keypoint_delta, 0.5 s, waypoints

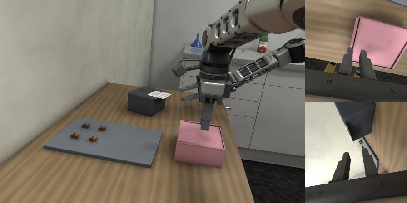R 143 291 894, -92 20 -35, 24 97 -8, 26. L 153 256 562, 0 100 0, 16 0 99, 15. Base. Camera 374, 3 35 94, 100 -7 0

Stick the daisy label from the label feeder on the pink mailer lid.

R493496510494492514494500510 L500499500501500502501501502 B500500500
